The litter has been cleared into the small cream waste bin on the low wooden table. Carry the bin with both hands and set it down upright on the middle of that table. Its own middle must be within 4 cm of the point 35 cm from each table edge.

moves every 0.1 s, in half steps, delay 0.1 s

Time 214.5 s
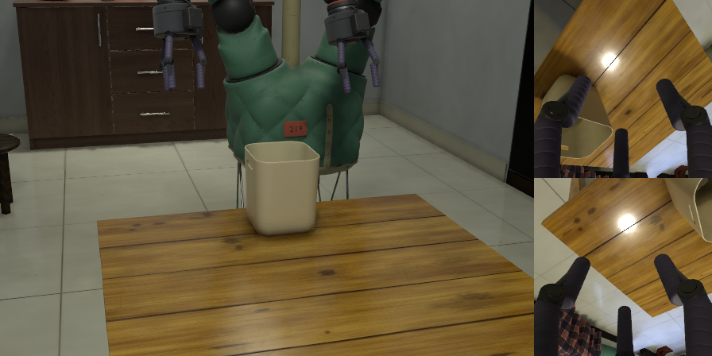C519 R462561566510595470597498526061e448462662 L544565589521592467597475492060e567466677

R564530493472500490500 L445524482472536475500
R563530495472500490500 L445524482472536475500
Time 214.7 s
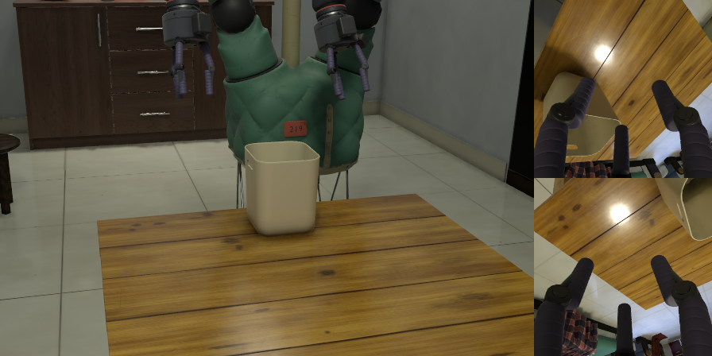C519 R467564565512592463597498526056e449462662 L540567587523588458593468484056e563467676

R560530494472500490500 L445524482473536477500
R561530496473502492500 L445524482473536477500
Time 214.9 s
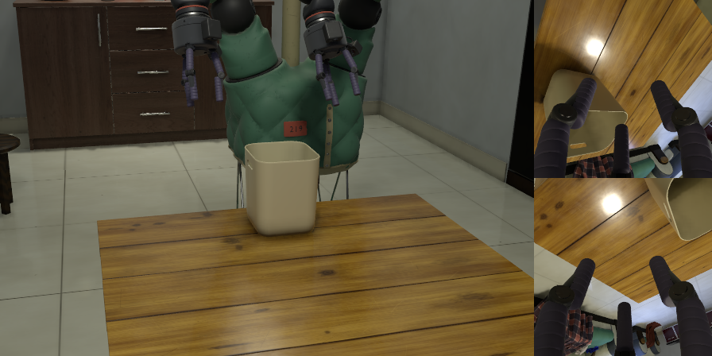C519 R472567564514589456597497526056e449462662 L535569585525582449589460478056e560469676

R559528495473502492500 L447522483474534479500
R557524496475500491500 L452520483476532480500
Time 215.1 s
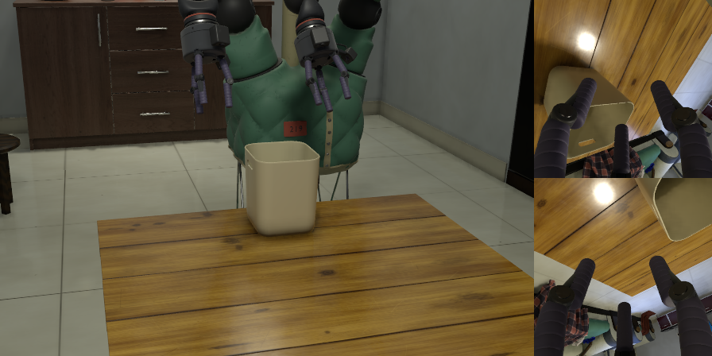C519 R476569564515585450597498525056e450463661 L531571584525577441583452473056e557471675

R553520497479500491500 L457516485477528481500
R548518500482500493500 L462512488480526483500
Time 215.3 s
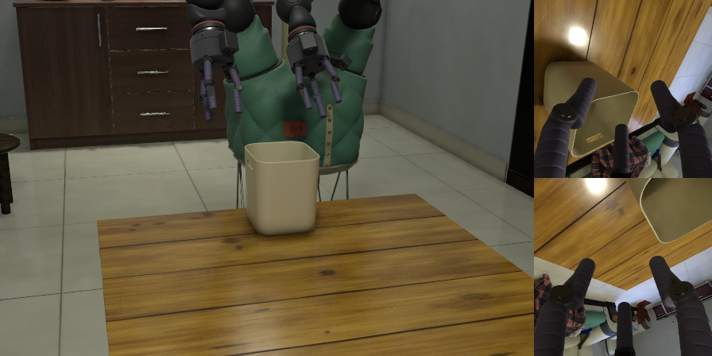C519 R481572563517581444597497525056e452466661 L527573582523571434578446469056e554473674

R543516499484500494500 L466512491480522484500
R539518501484500494500 L470510491483520485500
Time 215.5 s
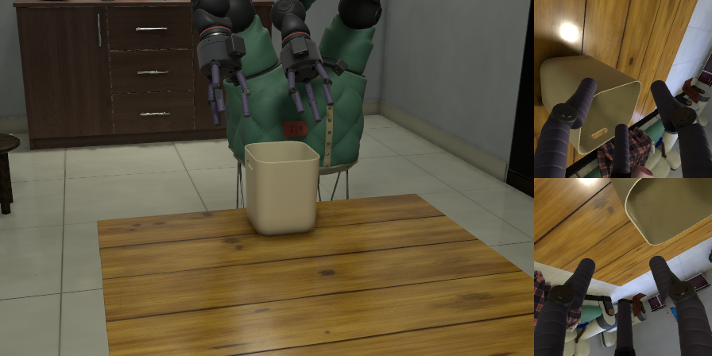C519 R484573562518578440597497525056e454470664 L524574581522567429573440467056e552475673

R533518501487500495500 L474510494486518488500
R527516502490500496500 L478506494490516491500
